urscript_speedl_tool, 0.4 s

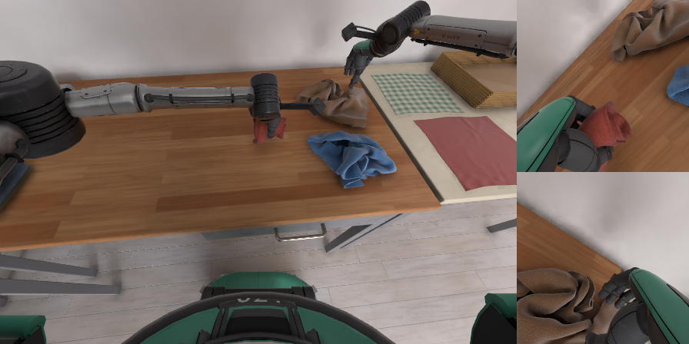R 298 346 592, 1 100 8, 7 -9 99, 50, tips 15 15 125, 21 79 125, 4 79 125, -13 80 122, -28 82 110. L 36 405 401, -1 100 1, -10 1 -100, 13, tips 16 -39 122, 21 -65 125, 4 -67 124, -13 -63 122, -28 -64 109. Base. Head 0 49. Camera 1265, 0 84 55, 100 0 0

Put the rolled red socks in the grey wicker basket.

speedl(in_tool([0.000, 0.000, 0.000, 0.00, 0.00, 0.00]), a=5) # right
rq_move(122) # right
set_thumb([0.000, 0.000, 0.000]) # right
set_index([0.000, 0.000, 0.000]) # right
set_middle([0.000, 0.000, 0.000]) # right
set_ring([0.000, 0.000, 0.000]) # right
set_little([0.000, 0.000, 0.000]) # right
speedl(in_tool([-0.002, 0.000, -0.027, -0.02, -0.01, 0.00]), a=5) # left
rq_move(255) # left
set_thumb([0.000, 0.000, 0.000]) # left
set_index([0.000, 0.000, 0.000]) # left
set_middle([0.000, 0.000, 0.000]) # left
set_ring([0.000, 0.000, 0.000]) # left
set_little([0.000, 0.000, 0.000]) # left
set_base([0.000, 0.000, 0.000])
set_head([0.00, 0.00])
